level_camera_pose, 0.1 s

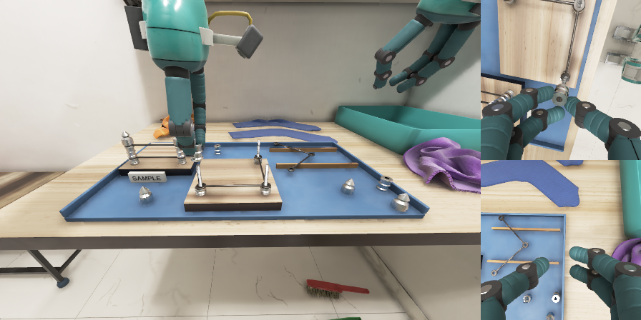R 282 7 332, -4 89 46, 100 0 9, 22, tips 0 -21 144, 12 17 146, -12 17 146. L -69 80 208, -8 99 11, 13 12 -98, 4, tips 0 12 145, 12 -15 147, -12 -3 144. Base. Head -1 28. Camera 202, 0 46 89, 100 0 0
R570502333496589546600500509022t500500500i500500500m500500500 L483520302492599511513512402004t500500500i500500500m500500500 B500500500 E500500

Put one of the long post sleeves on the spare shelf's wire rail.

R570502333496589546600500509025t500499502i500503501m500503501 L483521302492599511513512402000t500494498i500510497 E500499
